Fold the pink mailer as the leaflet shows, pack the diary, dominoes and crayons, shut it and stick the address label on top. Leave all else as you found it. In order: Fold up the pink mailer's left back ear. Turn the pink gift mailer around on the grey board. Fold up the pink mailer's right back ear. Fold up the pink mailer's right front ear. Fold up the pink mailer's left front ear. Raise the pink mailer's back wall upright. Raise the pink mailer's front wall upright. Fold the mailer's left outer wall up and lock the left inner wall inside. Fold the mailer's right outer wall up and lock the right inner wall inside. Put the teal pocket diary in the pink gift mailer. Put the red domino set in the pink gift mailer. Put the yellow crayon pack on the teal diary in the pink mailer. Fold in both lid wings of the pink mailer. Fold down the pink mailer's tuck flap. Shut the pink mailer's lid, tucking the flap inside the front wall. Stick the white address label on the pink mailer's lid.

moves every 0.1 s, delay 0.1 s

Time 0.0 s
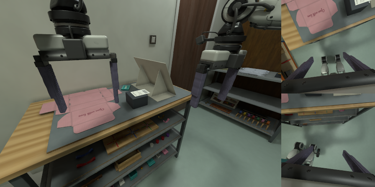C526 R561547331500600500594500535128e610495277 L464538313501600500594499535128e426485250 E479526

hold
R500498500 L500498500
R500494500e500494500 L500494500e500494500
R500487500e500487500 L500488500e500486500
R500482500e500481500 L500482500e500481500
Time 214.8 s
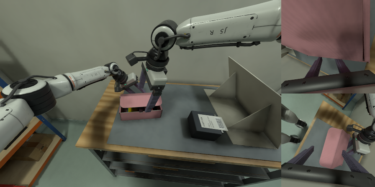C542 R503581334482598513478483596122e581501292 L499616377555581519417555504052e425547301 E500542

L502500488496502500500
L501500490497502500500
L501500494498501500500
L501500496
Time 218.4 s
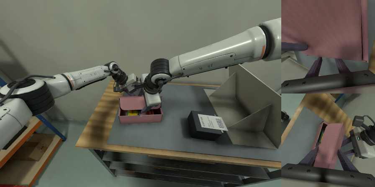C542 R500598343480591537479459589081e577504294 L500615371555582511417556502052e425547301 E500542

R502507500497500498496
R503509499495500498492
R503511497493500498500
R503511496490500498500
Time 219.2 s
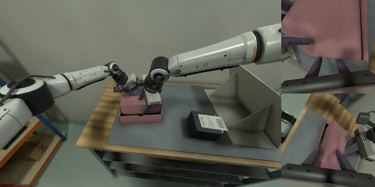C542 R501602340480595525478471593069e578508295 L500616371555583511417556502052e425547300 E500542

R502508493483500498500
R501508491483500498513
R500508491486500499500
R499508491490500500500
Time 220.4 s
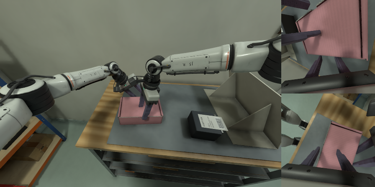C542 R501608335483598497479499598072e574519300 L500616371555583511417555503052e425547301 E500542

R501492497 L493488503
R501486498 L489481502
R502485498 L487480499e487486498
R502490498 L490486499
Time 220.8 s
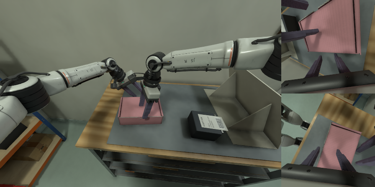C542 R502604334483598496478501598071e575517299 L497610372555582511417556503052e423544300 E500542

L497496499
hold
hold
hold
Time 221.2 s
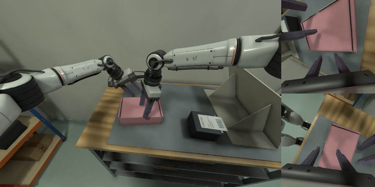C542 R502603333483598495478501598071e575516299 L495608372555583511417556502052e420542300 E500542

R508481495500500499460 L488482499501505504478
R518462491500500497460 L477464497502511508500
R525455488501501496460 L474457489502513510500
R529459487501501496500 L477463479502512510500
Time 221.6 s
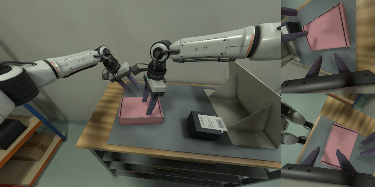C542 R507592331486599496479501598071e579511297 L489598370550586507414549512052e419537300 E500542

R531461488500501496460e521476480 L477468472502512510500
R531461488500501496460 L478469466501513510500
R531461488500500496469 L479469463501513510500
R532461488501500496500 L480469462501512510500
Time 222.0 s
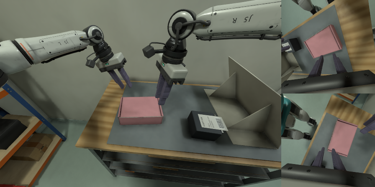C542 R521574326491600498480500598031e589500288 L479583358537593502411535530031e411525296 E500542

R532461488501501496500 L479470462501512510500e483473485
R531462489500501495500 L479470463501513510500
R528466490500501496500 L479469463501513510500
R524470491500501497500 L479469463501513510500
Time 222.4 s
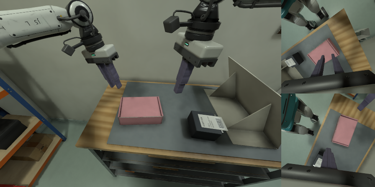C542 R534558321497600500481500598000e597494279 L470570341523597500414520547030e403514290 E500542

R519477493500500497500 L479469463501513510500
R513484495 L480469464501512510500
R506493498 L482472468500511509500
L484476473500510508500
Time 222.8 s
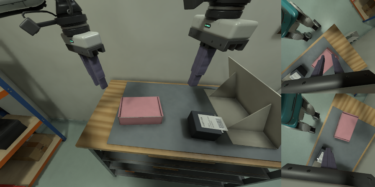C542 R542549318499600500482500598000e601491273 L461556326508600500422506563030e397506283 E500542

L488482479500508506500
R500500500 L492488485500505504500
L496494492
L499498498
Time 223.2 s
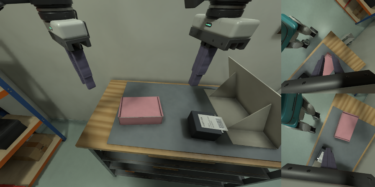C542 R542549318500600500482500598000e601491273 L456549318501600501429500570030e395501278 E500542

hold
hold
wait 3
L501500500
hold
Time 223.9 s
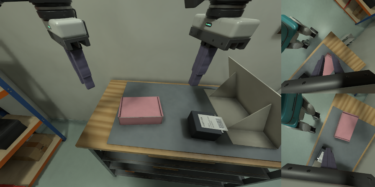C542 R542549318500600500482500598000e601491273 L456549318500600500429500570030e395501278 E500542

hold
hold
B499500498
B497500491
B494500482
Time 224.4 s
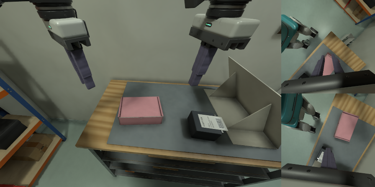C542 R542549318500600500482500598000e601491273 L457549317501600500429500570030e395501278 E500542

B490500472
B486500462
R501500499 L501500500500501500500 B483501453
B481501446
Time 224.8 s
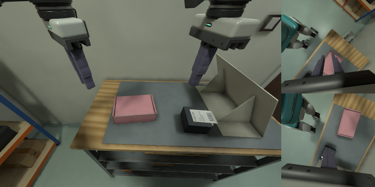C542 R542549318500600500482500598000e601491273 L457549317501600500429500570030e395501278 E500542

R501500500 B479501439
R501500500500501500500 B476502433
B474502428
L500499499 B473502424
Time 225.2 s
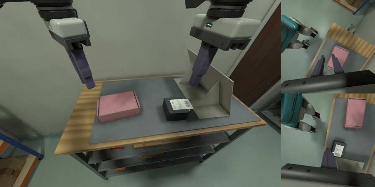C542 R542549318500600500482500598000e601491273 L457549318500600500429500571030e396501278 E500542

B473502421
L501500500 B472502420
B472502420
B472502420
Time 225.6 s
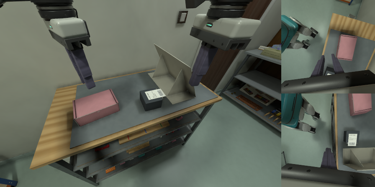C542 R542549318499600500482500598000e601491273 L457549318500600500429500571030e396501278 E500542

B473502422
B474502426
B475502431
B477501436
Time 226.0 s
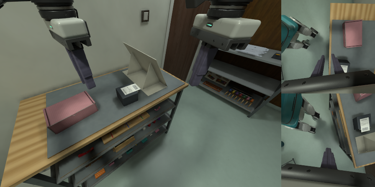C542 R542549318499600500482500598000e601491273 L457549318500600500429500571030e396501279 E500542

L499500500 B480501442
B483501450
B485501459
B488500467
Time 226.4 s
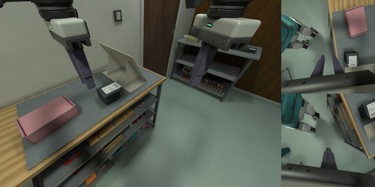C542 R542549318499600500482500598000e601491273 L457549318500600500429500571030e396501279 E500542

R499500500 L499500500 B492500476
R499500501 B496500486
R498500501500499499500 L498501501
hold
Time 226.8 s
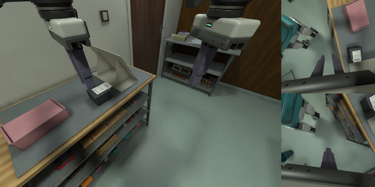C542 R542549318499600500482500598000e601491273 L457549318500600500429500571030e395501279 E500542

R500500500500500500500
hold
hold
hold
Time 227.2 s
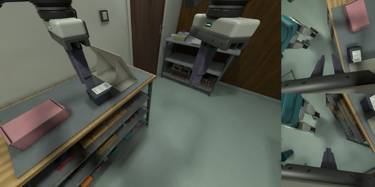C542 R542549318500600500482500598000e601491273 L456549318501600500429500571030e395501278 E500542

L500515518506499507500
L501529536512498514500
L502534543515498517500
L501533543516498517500
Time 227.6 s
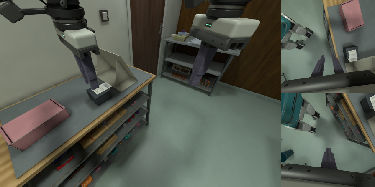C542 R542549318500600500482500598000e601491273 L457555325490599508429487569030e400501282 E500542

L501533543516498517500
L501532543516498517500
L502532543516498517500
L502531543516498517500e544512518
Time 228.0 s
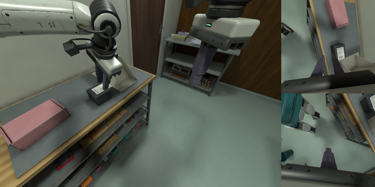C542 R542549318500600500482500598000e601491273 L457570343465589529434455560030e414503290 E500542

L502531542516498517500
L502530542516498517500
L503530542516499517500
L503529541515499517500
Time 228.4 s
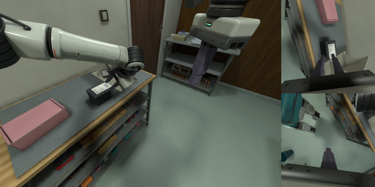C542 R542548318500600500482500598000e601491273 L457583362443569544448428545030e434511298 E500542

L503526537514499515500
L504522532513499513500e535549501
L504516524510500510500e524547500
L502512515507500507500e517534497
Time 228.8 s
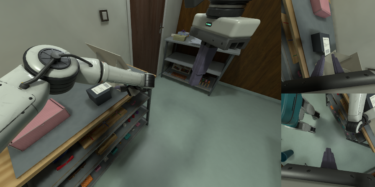C542 R542548318500600500482500598000e601491273 L458594378428544554466410528030e453530301 E500542

L500506508e507517498
hold
hold
hold
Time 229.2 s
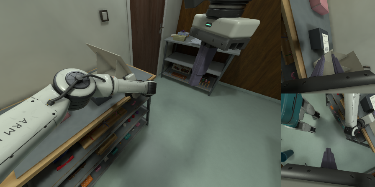C542 R542549318500600500482500598000e601491273 L459598382426536556471407522030e458540300 E500542

hold
L494508505
L488515510e495518500
L485518511
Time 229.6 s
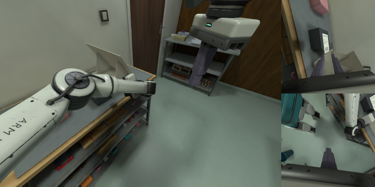C542 R542549318500600500482500598000e601491273 L458599383426536556471407522030e457541300 E500542

L484517511500501500500
L483513513
L482510514
L483505513
